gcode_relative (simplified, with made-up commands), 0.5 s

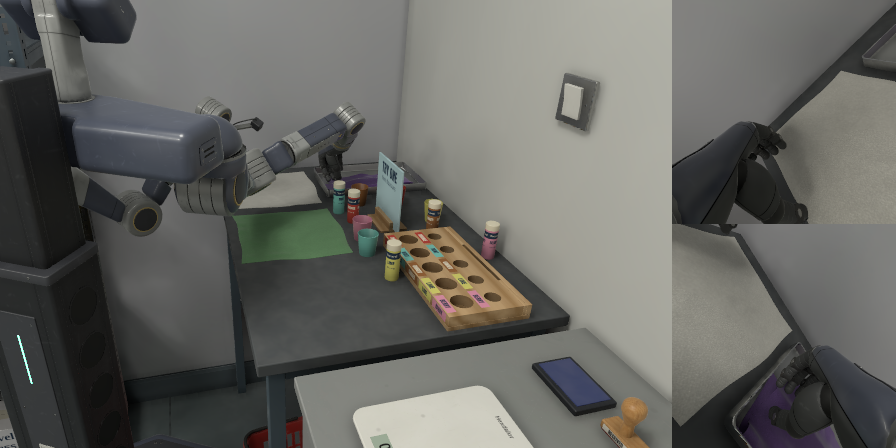R 702 -267 893, 15 -15 -98, 69 72 0, 24, tips 15 27 125, 21 66 125, 4 66 126, -13 67 122, -27 69 110. L 598 -8 911, 4 -5 -100, -95 -30 -3, 75, tips 15 -2 124, 21 -92 125, 4 -92 126, -13 -92 122, -28 -93 108. Base. Camera -693 -636 1451, 87 22 -44, 26 -96 3

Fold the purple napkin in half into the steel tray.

T1 G91 G1 X-0.1 Y0.1 Z-10.5 A0.0 B0.0 C0.0 S24.0
T2 G91 G1 X0.0 Y0.0 Z0.0 A0.0 B0.0 C0.0 S75.1
